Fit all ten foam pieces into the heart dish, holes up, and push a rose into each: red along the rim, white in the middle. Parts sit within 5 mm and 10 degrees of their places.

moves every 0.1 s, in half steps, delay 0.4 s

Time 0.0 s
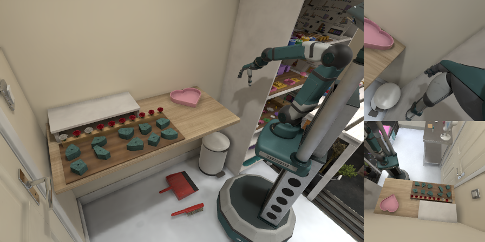C538 R611639546499600500465500594096t515488623i521606624m504606625e655560441

hold
B500500502
B500500507
B500500514
B500500522
B500500530
B500500537
R498500499 B500500543
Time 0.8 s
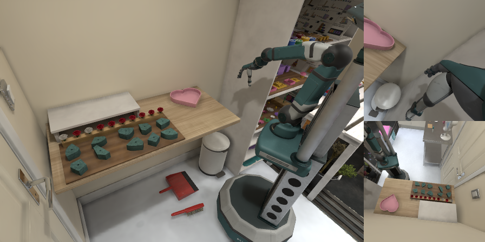C538 R610639545499600500464500593096t515488623i521606624m504606625e655560441

B500500549
B500500555
B500500561
B500500566
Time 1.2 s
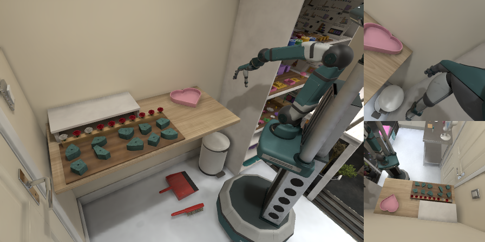C538 R602639540499600500456500590096t515488623i521606624m504606625e656560441

B500500572
B500500575
B500500579
B500500582
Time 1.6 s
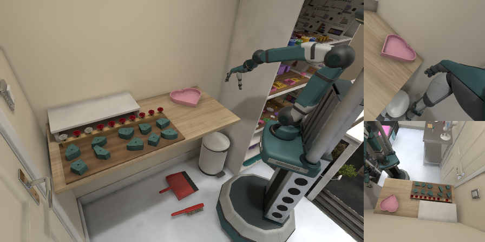C538 R587639529499600499442500581096t515488623i521606624m504606625e657560440

R499500497 B500500586
B500500588
B500500589
B500500589
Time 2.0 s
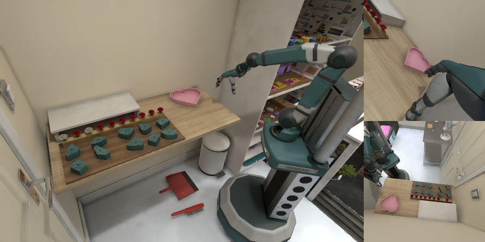C538 R572639511499600499426500567096t515488623i521606624m504606625e659560440

B500500589
B500500590
B500500589
B500500587
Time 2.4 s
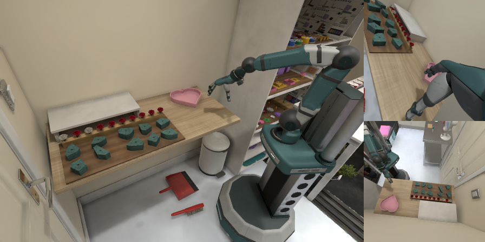C538 R559639487500600499411500546096t515488623i521606624m504606625e661560439

R500500500 B500500584
B500500581
B500500577
B500500573
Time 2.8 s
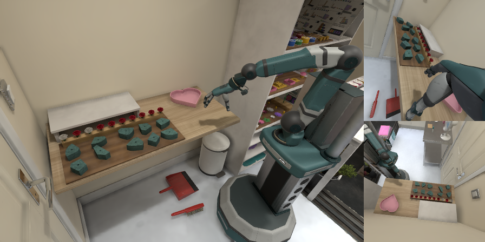C538 R553639460500600499403500522096t515488623i521606624m504606625e664560440

B500500570
B500500564
R500500500 B500500559
B500500552
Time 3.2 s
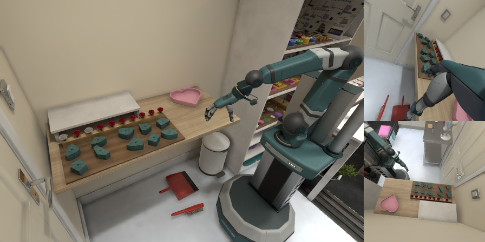C538 R553639435500600499400500500096t515488623i521606624m504606625e666560440

B500500546
B500500540
R500500500 B500500533
B500500526
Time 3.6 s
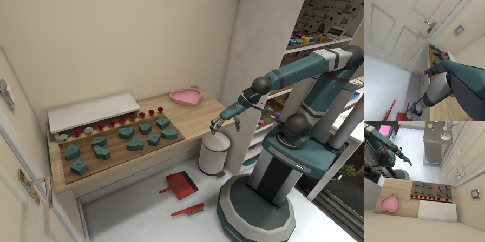C538 R557639416500600499402500482096t515488623i521606624m504606625e667560441

R499500502 B500500518
B500500511
hold
hold
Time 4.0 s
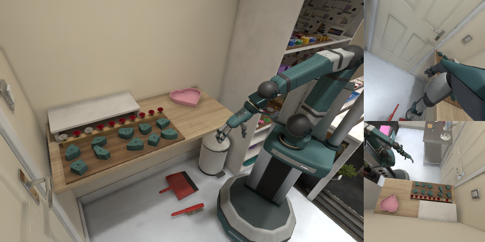C538 R561639404500600499404500471096t515488623i521606624m504606625e668560442

hold
B501500501
B504500508
B510500519
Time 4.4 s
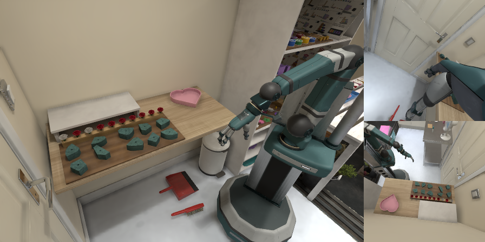C538 R563639402500600499405500469096t515488623i521606624m504606625e668560442

B517500532
B524501543
R499500497 B529501554
R501500498 B535502563
B539502571
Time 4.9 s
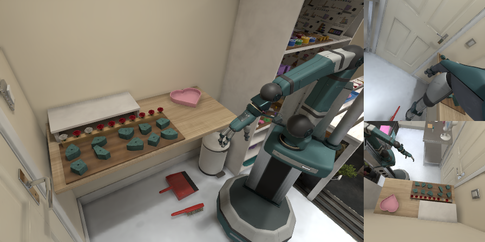C538 R563639397500600499406500466096t515488623i521606624m504606625e667560440

B542503577
R501500498 B544503581
B545504582
B545504582
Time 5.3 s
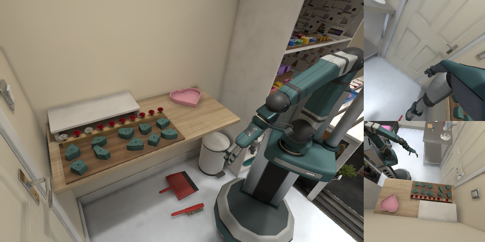C538 R565639375501600499412500453096t515488623i521606624m504606625e662560432

B544504580
B542503574
B539503569
B535502563
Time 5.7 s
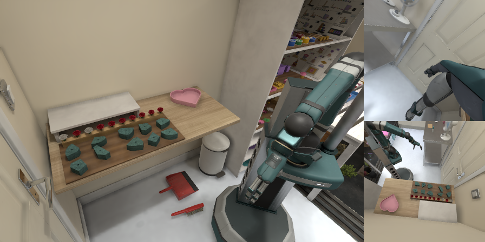C538 R575639340501600499424500434096t515488623i521606624m504606625e656560418

B530502555
R499500502 B525501544
B519501534
B512501521
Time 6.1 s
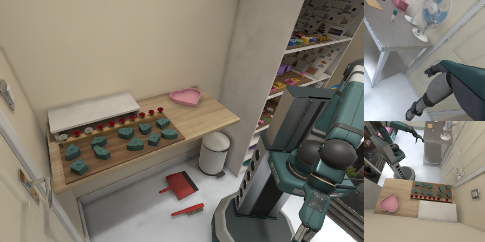C538 R591639308501600500441500419096t515488623i521606624m504606625e654560403

hold
R499498502 B501501500
B501501495
B503501490
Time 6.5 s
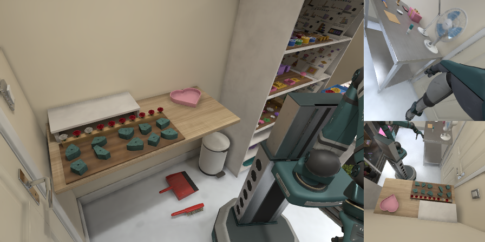C538 R605640291501600500452500412096t515488623i521606624m504606625e655560393

B505501485
B506500480
B507500476
R498500499 B508500472
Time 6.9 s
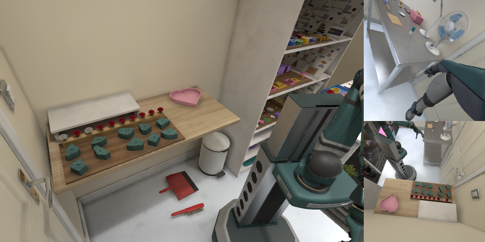C538 R606639290501600500453500412096t515488623i521606624m504606625e655560392

B510500468
B511500463
B513500459
R499500502 B514500456
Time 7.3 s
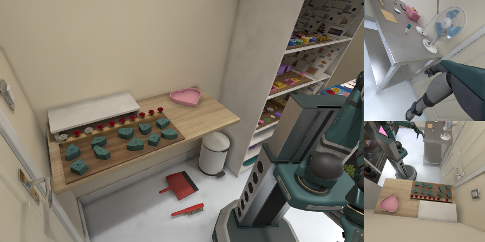C538 R601639289501600500448500414096t515488623i521606624m504606625e655560389

B515500452
B516500447
B517500443
B518499439
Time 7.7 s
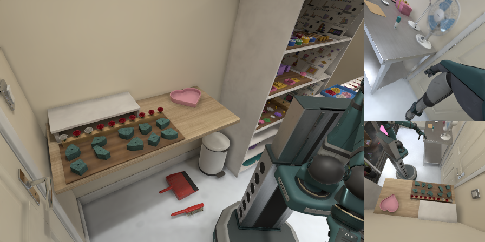C538 R591639290501600500440500420096t515488623i521606624m504606625e655560384

B519499435
B521499432
B522499429
B522499425
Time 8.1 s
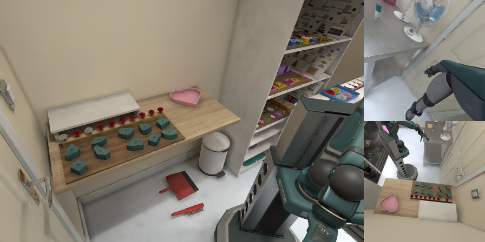C538 R578639292501600499430500429096t515488623i521606624m504606625e654560376

R497500501 B523498422
B524498419
B525498417
B526498415
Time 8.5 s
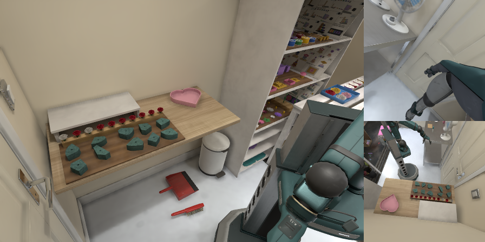C538 R561639298500600499418500443096t515488623i521606624m504606625e651560367

B526498413
B527497411
B527497409
B528497409
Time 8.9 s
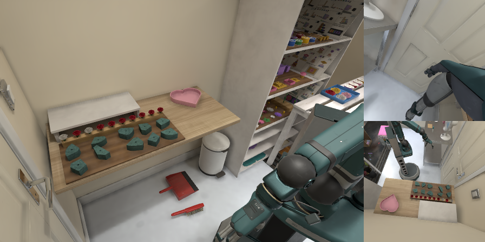C538 R543639308500600499408500462096t515488623i521606624m504606625e646560356

B528497409
B529497408
B529497408
B529497407
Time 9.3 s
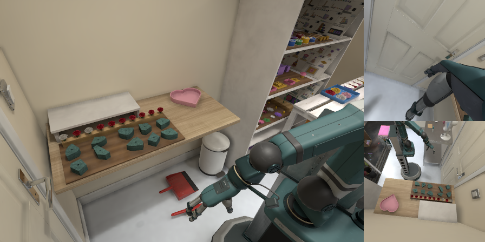C538 R526639325500600499401500486096t515488623i521606624m504606625e637560346

B529497406
B529497407
B529497408
B529497408
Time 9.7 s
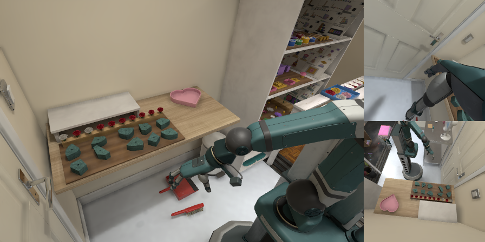C538 R512639346500600499401500512096t515488623i521606624m504606625e625560338

B529497409
B529497410
B529497410
B528497411
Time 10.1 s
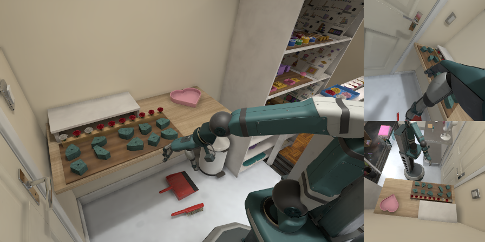C538 R505639372500600499407500538096t515488623i521606624m504606625e611560334

B527497412
R502500501 B527497414
B527497415
B526497418
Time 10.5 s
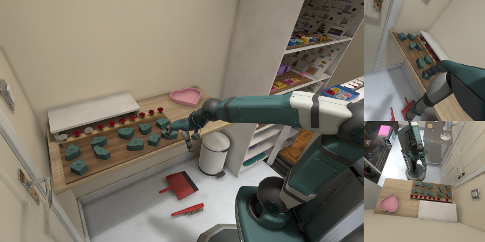C538 R504639397500600499421500561096t515488623i521606624m504606625e597560333

B525497420
B525497422
B525497424
B524497426
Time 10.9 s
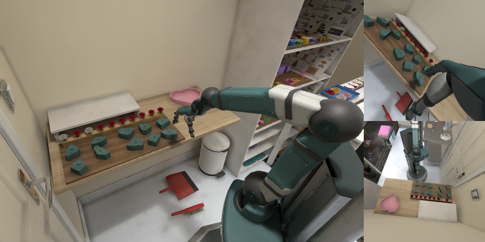C538 R510639421500600499438500579096t515488623i521606624m504606625e584560335

B522497428
B521497432
B520498435
B520498438
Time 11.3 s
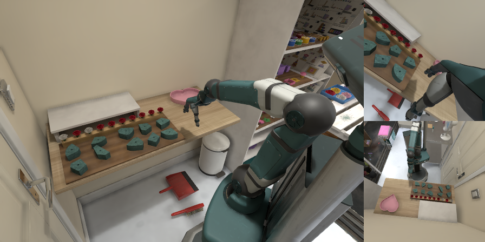C538 R520639442499600500458500591096t515488623i521606624m504606625e572560341

B519498441
B518498444
R500500500 B516498448
B515498452
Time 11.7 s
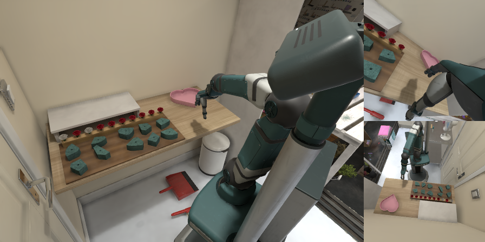C538 R533639457499600500478500597096t515488623i521606624m504606625e563560348

B514498455
B513498458
B512498462
B511498466
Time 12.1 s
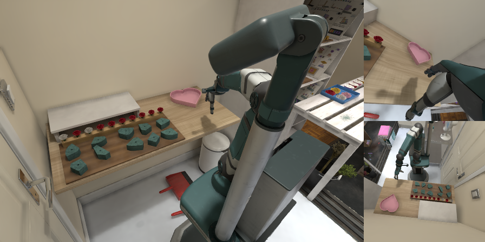C538 R546639467499600500494500600096t515488623i521606624m504606625e557560355

R500500500 B509498471
B508498475
B506498478
B505498481
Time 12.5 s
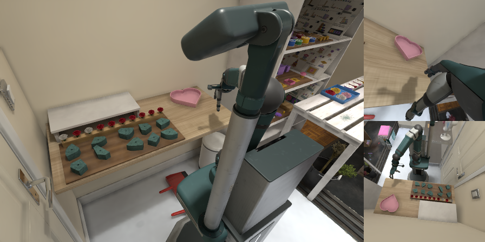C538 R556639474499600500507500600096t515488623i521606624m504606625e553560360

R498500499 B504498485
B503498488
hold
hold
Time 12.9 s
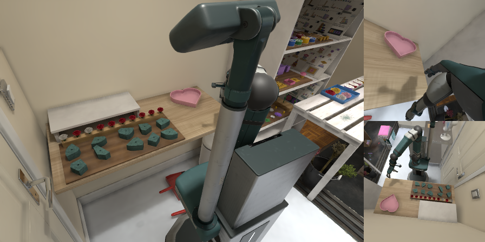C538 R563640477499600500515500599096t515488623i521606624m504606625e551560365

hold
hold
hold
hold
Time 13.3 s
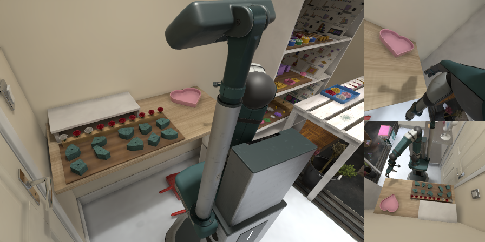C538 R565640478499600500517500599096t515488623i521606624m504606625e551560366

hold
hold
Rm500499500 B500500500
Ri498500500m500488501
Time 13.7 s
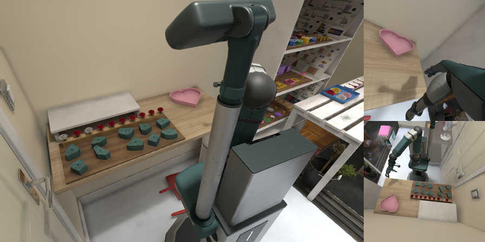C538 R565639478499600500517500598096t515488623i521606624m504606625e551560366

Ri496500500m500457488
Ri495500500m501442464
Rm502457455
Ri498500500m502480466
Rm501495485
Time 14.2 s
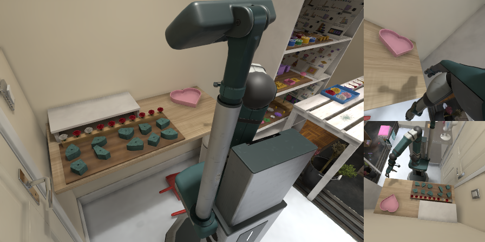C538 R566639478499600500518500598096t515488623i521606624m504603626e551560365

Rm500498493
Rm500500495
R497500501
R494500500500498500500
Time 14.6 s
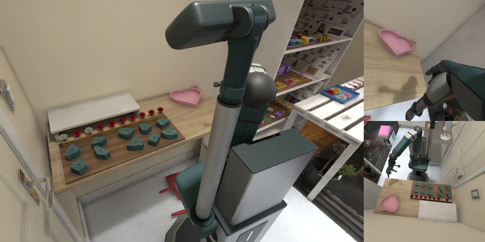C538 R566639478499600500518500598072t515488623i516604624m506545583e551560366

hold
hold
hold
R479500508500494500500
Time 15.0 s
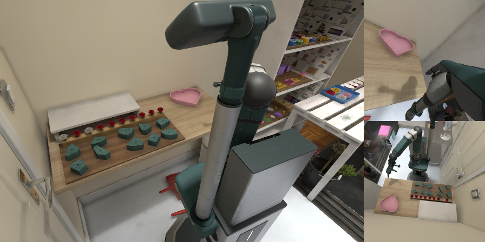C538 R565639478499600500517500598072t515488623i516605624m506544575e551560366

R455500517500486500500
R423500526500476500500
R395498532500468500500
R375498531500464500500
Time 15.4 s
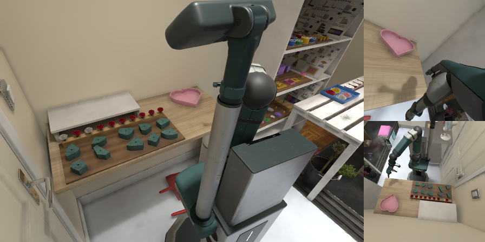C538 R565639478499600500517500599072t515488623i516605624m506544575e551560365

R364500526500462500500
R357500513500462500500
R355498502499464502500
R352498489501464503500
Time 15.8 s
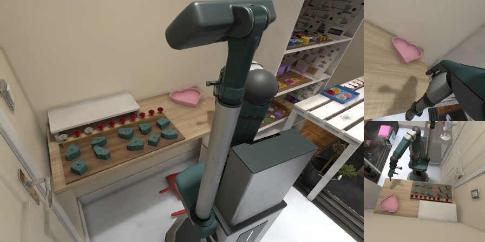C538 R548639483500600500498500600072t515488623i516605624m506544575e554559372

R355500475501464503500
R358500457499464502500
R365498444499466502500
R369498431499466502500
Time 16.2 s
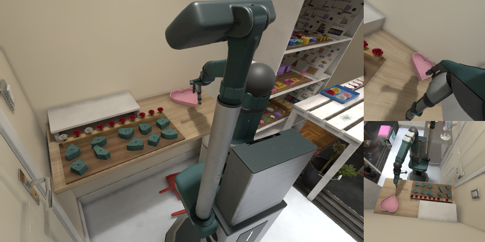C538 R525639486501600499476501597072t515488623i516605624m506544575e555559378

R374500420499466502500
R382500410499466502500
R387500405499466502500
R397498402499466502500
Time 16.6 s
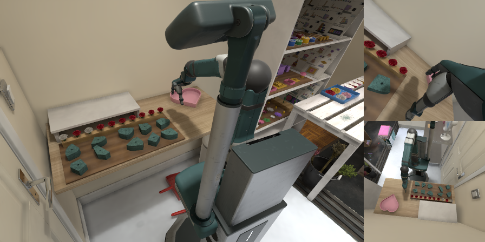C538 R498639480501600500452501588072t515488623i516605624m506544575e554559382

R408500408499470502500
R429500425499478502500
R449500448499484502500
R472498470
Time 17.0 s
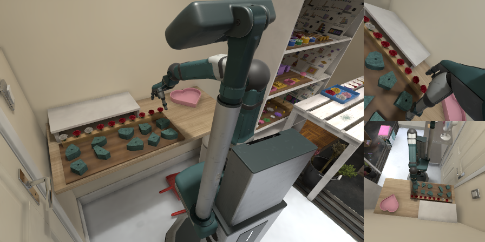C538 R473639462501600500431501572072t515488623i516605624m506544575e553559383

hold
hold
hold
hold
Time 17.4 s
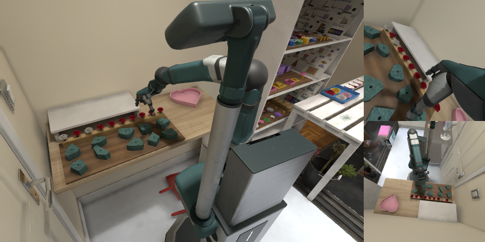C538 R460639450501600500421500561072t515488623i516605624m506544575e552559384

hold
hold
hold
R500502500
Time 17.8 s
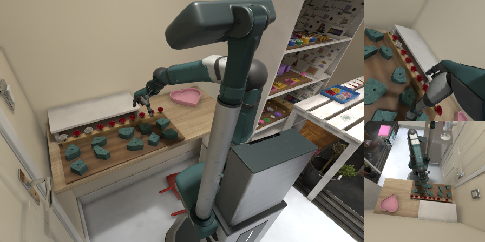C538 R460639449500600500420500561072t515488623i516605624m506544575e552559384

hold
Re497490503
Re495484503
Re494476505
Re492470506
Re492470506
Re492470506
Re492470506
Re492470506
Re492470506
Re492470506
Re492470506
Re492470506
Re492470506
Re492470506
Re492470506
Re492470506
Re492470506
Re492470506
Re492470506
Re492470506
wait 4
R500502500e497492501
Re494484505
Re492476506
Re491470508
Re491470508
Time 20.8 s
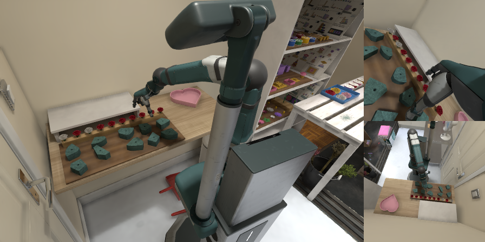C538 R460639449500600500420500561072t515488623i516605624m506544575e552559384

Re491470508
Re491470508
Re491470508
Re491470508
Re491470508
Re491470508
